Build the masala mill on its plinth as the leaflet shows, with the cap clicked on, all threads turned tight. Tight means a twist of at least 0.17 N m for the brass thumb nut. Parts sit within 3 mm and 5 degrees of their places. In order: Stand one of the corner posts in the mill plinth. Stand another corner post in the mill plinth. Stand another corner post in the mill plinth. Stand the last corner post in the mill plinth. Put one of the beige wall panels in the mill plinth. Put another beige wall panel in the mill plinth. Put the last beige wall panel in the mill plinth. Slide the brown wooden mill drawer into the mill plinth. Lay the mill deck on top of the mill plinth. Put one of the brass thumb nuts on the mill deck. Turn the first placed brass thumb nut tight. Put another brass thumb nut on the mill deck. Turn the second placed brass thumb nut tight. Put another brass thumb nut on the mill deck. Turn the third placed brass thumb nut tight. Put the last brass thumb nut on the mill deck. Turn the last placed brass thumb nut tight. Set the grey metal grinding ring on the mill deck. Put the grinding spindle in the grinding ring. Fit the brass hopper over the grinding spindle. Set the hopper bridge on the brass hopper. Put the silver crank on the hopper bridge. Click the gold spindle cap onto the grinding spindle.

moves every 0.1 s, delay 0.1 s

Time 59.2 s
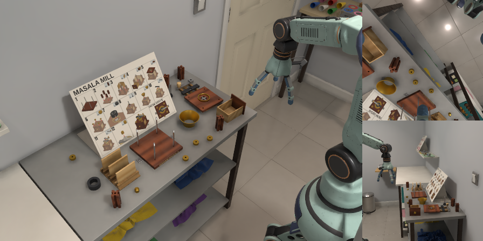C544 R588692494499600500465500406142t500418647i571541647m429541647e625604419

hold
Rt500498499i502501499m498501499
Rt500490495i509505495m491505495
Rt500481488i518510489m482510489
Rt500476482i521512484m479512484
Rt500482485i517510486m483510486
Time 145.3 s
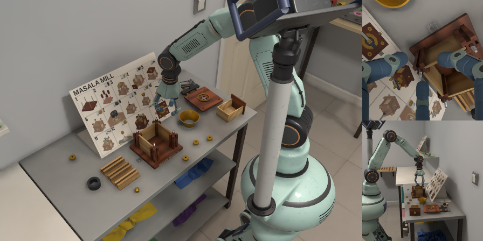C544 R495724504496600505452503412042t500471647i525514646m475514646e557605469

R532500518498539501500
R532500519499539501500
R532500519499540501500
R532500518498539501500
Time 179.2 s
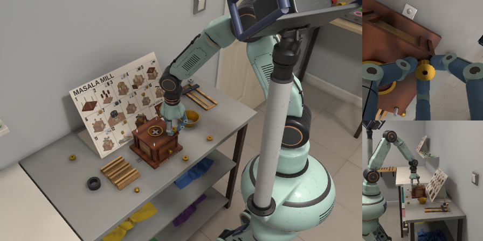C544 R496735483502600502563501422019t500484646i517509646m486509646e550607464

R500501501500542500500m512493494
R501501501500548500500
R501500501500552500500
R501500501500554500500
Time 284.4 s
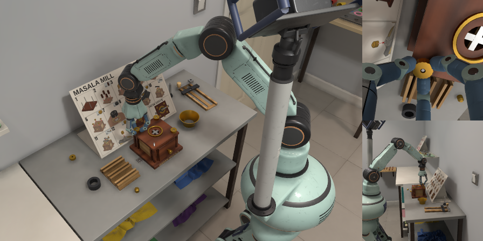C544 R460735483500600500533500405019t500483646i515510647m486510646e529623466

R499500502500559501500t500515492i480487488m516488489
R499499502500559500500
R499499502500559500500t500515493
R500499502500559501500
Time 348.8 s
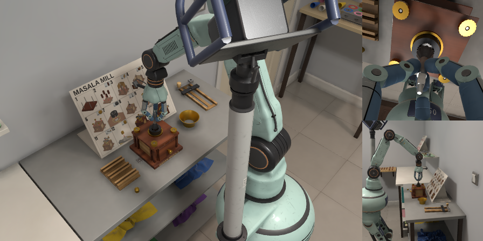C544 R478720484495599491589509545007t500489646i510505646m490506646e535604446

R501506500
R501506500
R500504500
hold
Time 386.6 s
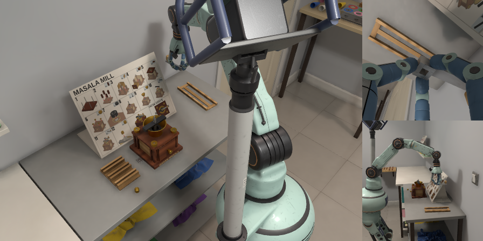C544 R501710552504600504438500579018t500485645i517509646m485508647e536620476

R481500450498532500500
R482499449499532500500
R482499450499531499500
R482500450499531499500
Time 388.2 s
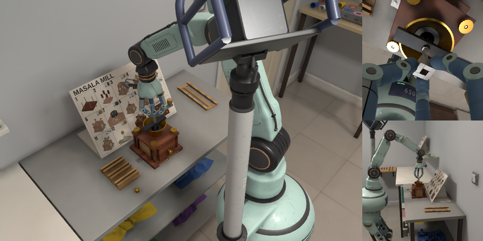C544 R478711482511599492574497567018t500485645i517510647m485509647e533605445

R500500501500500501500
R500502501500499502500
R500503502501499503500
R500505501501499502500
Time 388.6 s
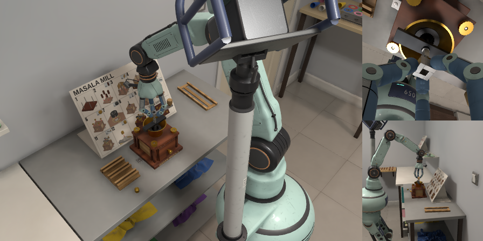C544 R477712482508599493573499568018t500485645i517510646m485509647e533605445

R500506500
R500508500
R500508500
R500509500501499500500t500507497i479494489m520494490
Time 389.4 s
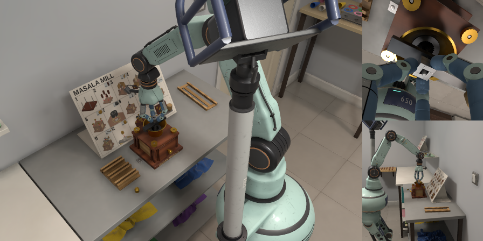C544 R477720483507600494572499569019t500485645i517510646m485509647e531606447

hold
hold
Rt500505498i484494493m515495493
Rt500502499i494498498m505498498
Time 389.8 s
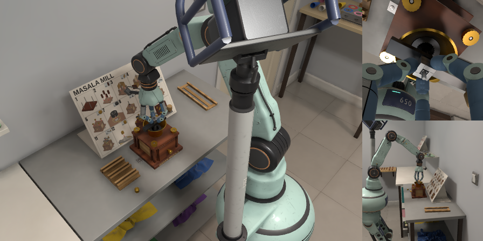C544 R477720483507600494572499570019t500485645i517510646m485509647e531606447

Rt500499500i501501500m499501500
Rt500497500i503502500m498502500
Rt500495500i504502500m496502500
Rt500490500i507504499m492505499
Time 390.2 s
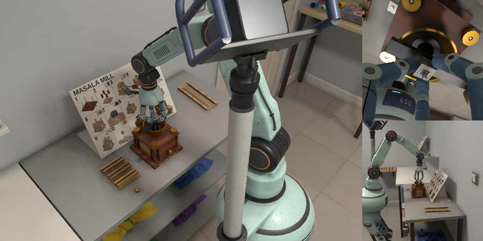C544 R477720483507600494572499570025t500482645i520512647m482510647e531606447

Rt500491501i505503500m494504499
Ri502501500m496502500
hold
hold
R499487501m501500500
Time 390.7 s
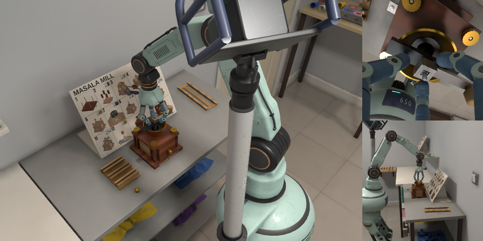C544 R477720483507600494572499570038t500474646i524514647m476514647e531606447

R498475499t500498500m500501500
R494477482500502501500i501500500
R489486464501505501500m499500500
R487493454501506501500
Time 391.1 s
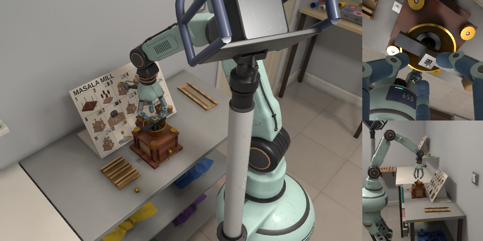C544 R475712478506600494573499568040t500472646i524514647m476514647e535603441

R487497451501506501500
R488500451501506501500
R488502451501506501500
R487509453501506501500
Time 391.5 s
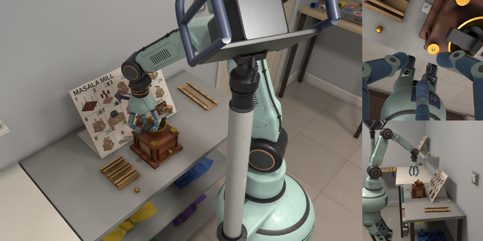C544 R470711456505600496579498561040t500472646i524514647m475514647e536601434

R488517455501506501500
R489527461500506502500
R491534467500506502500
R493541475500506502500
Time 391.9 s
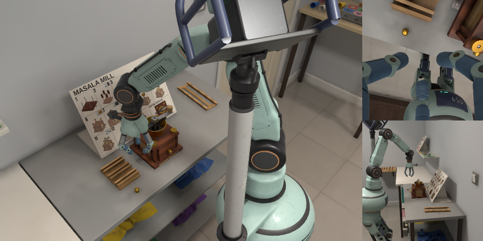C544 R465720438503600498584499554040t500472646i524514647m475514647e529603430

R495546482501506502500
R497548488501506502500
R499547492500506501500
R499540496500505501500
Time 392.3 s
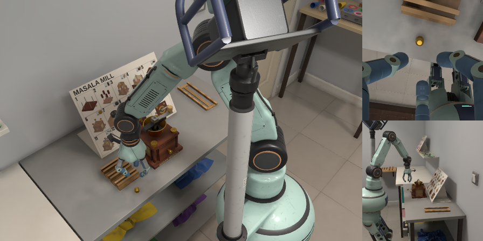C544 R463740430501600499589499545040t500472646i524514647m475514647e516611430

R500532499501503502500
R500518500
R500505500500501501500
hold
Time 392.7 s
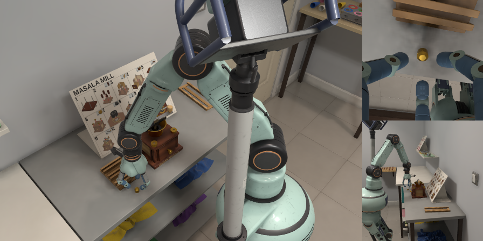C544 R463751430500600500591500542040t500472646i524514647m475514647e510615430

R500500500500500500500
R500501500t500504500i496498500m504498500
R500508500t500503499i496498498m505497498
R501516500500499499500t500504500i497498500m503498500
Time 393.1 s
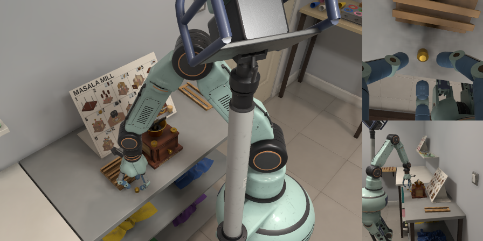C544 R463752430499600500591500541037t500474646i523513647m477513647e509615430

R501520500t500503499i495497498m506497498
R500519500t500501501i500500501m500500501
R500511500t500503499i495497498m506497498
Rt500498501i502501501m499501501
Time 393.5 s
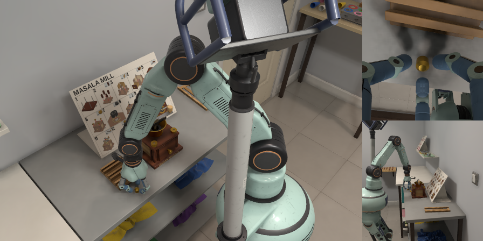C544 R463760430501600500591499542029t500476646i520511646m481511646e504620430

Rt500499501i501501501m498501501
Rt500503501i498499501m502499501
R500501500
Rt500506500i496498500m505497500
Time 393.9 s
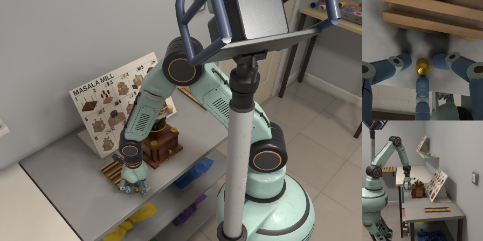C544 R463760430500600500591500542027t500478647i519511646m482511647e504620430

Rt500505500i496498500m505497500
Rt500505500i496498500m504497500
Rt500505500i496498500m505497500
Rt500501500i496498500m501500500
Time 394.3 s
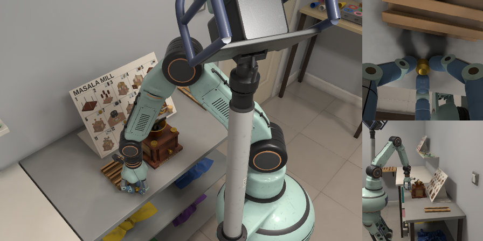C544 R463760430500600500591500542017t500484647i515509647m487508647e504620430

Rt500505497i495497497m506496496
Rt500510495i489493493m512493492
Rt500514493i484491490m517490489
hold
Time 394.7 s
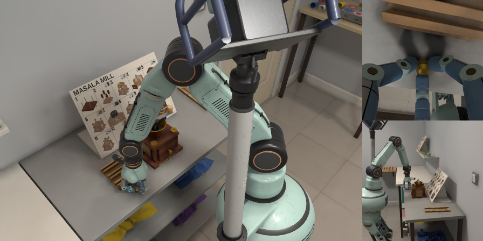C544 R463760430500600500591500542013t500485646i513508646m488506646e504620430

Rt500512494i485491491m516492491
hold
hold
R500486500500498500500
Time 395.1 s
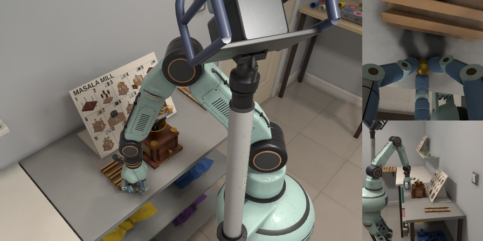C544 R463760430500600500591500542012t500486646i513508646m488506646e504620430

R500471500500496500500
R501459502500491500500
R501453504500487500500
R502449507500486500500
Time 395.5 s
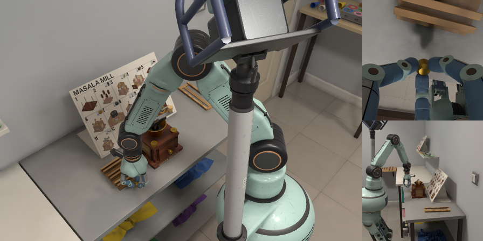C544 R464746430500600500586500551012t500486646i513508646m488506646e515611430

R503449509500486500500
R504450513500486500500i485490491m516493492
R505452519500486499500
R507457527500486499500
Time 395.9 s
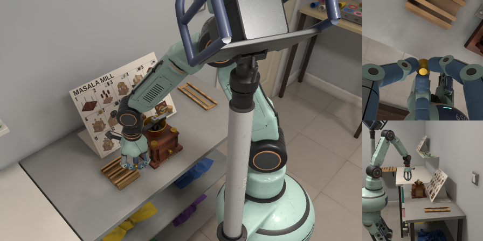C544 R465724435499600500573501568012t500486646i513508646m488506646e531602430

R509463533500485500500
R512473540500485500500
R513483546500486499500
R514492549500486499500
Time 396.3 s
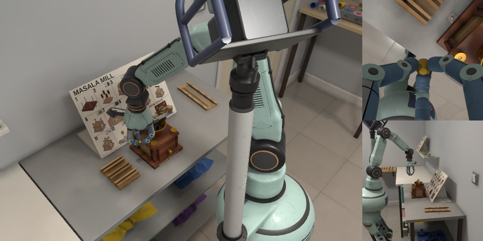C544 R469711448499600499558501581012t500486646i514508646m489506646e540599431

R514498550500485500500
R514501550501485500500
R514502549501486500500
R512504541501488500500
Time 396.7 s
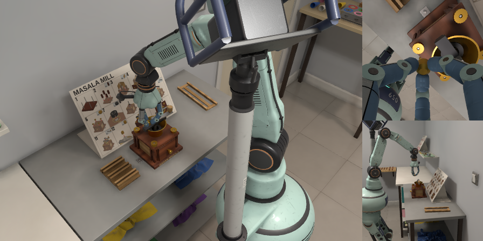C544 R475709473499600499537502593012t500486646i514507646m489506646e540600438

R509505530501491500500
R504504516
hold
R500500500
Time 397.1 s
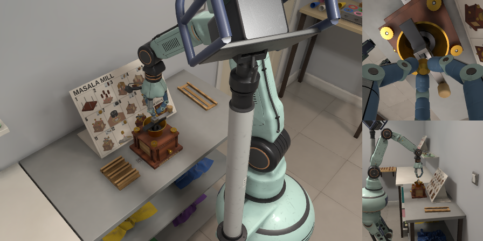C544 R478710484499600499527501596012t500486646i514507646m489506646e539601441

Rm516494491
R500500500500499499500
R500503499499499498500
R500507498499500498500
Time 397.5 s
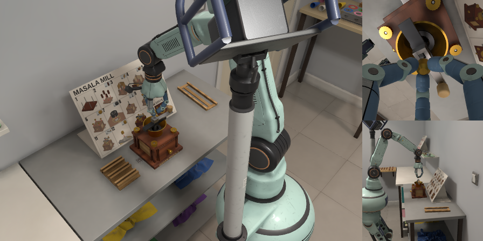C544 R478710484499600499527501596012t500486646i514507646m489507646e539602441

R499508499
R500507499i484491490
R500506500499500500500
R500506500
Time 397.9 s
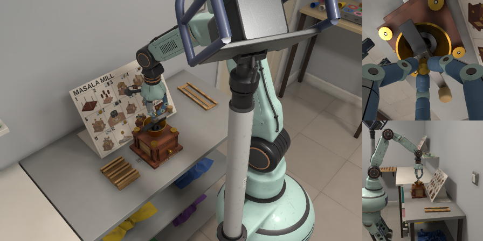C544 R478714483501600498527502596012t500486646i514507646m489507646e537603443

R500504500
hold
hold
Rt500509495i487494493m512495493
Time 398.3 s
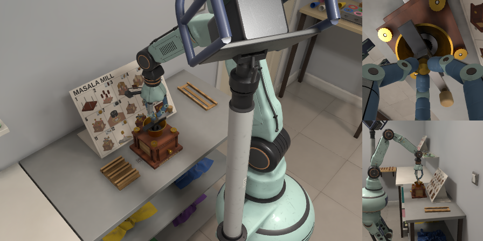C544 R478715483501600497527502596012t500486646i514508646m489507646e536603443

Rt500503499i496498498m504498498
Rt500499500i501500500m499500500
Rt500496500i503501500m498501500
Rm498502500
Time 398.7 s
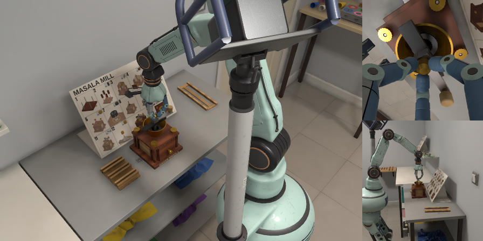C544 R478715483501600497527502596017t500484646i515509646m487508647e536603443

hold
Rt500499500m497502500
Rt500499500
R500499500
R500496500
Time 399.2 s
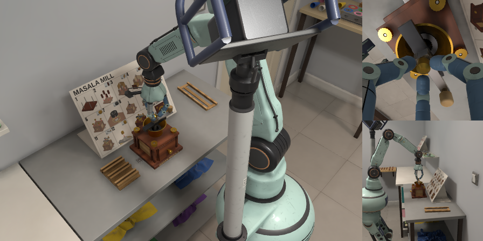C544 R478715483501600497527502596022t500481646i517509646m484510647e537603443

R500492500t500504500i497498500m503498500
R499491500502500501500t500502499i497498499m504497498
R498492500503500501500t500503500i497498500m503498500
Rt500502499i497498498m504497498
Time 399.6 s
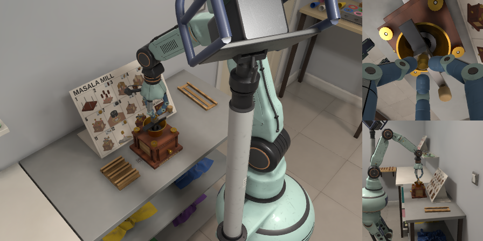C544 R478711483500600500527500596016t500484646i514508646m487508646e538602442

R499499499t500506498i492496496m508495496
Rt500501500i499500500m501499500
R500500500t500502499i496498499m503498499
Rt500501502i501501503m499501503
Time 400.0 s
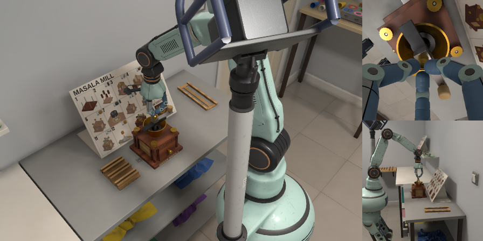C544 R478711483500600500527500596008t500487645i510506644m491505644e538602441

Ri500500502m501500502
Ri500500502m501500502
Rt500504501i497498501m503498501
Rt500505500i496498500m504497500
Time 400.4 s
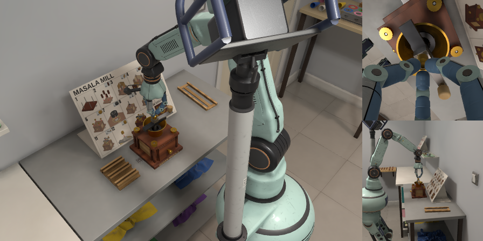C544 R478711483500600500527500596005t500489647i510506647m492505647e538602441

Rt500505500i496497500m505497500
Rt500505500i495497500
R500502500t500504498i495497498m505497497
R500507500t500506497i494496496m507496496
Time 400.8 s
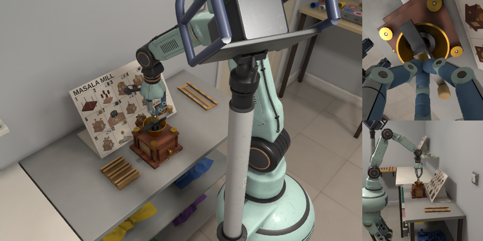C544 R478711483500600500527500596000t500493648i507504648m494504648e538602441

R500512500t500506497i494496496
R500515500t500508496i491495495m510494495
R500517499
R499518499
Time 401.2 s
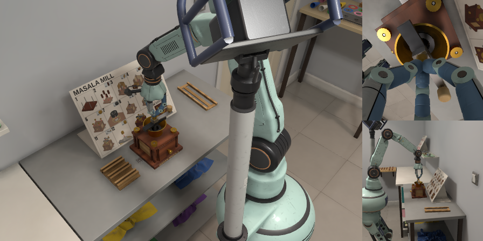C544 R478713483499600501527499596000t500493647i507503647m494503647e538602442

hold
hold
R500512500
R500508500
R499505500
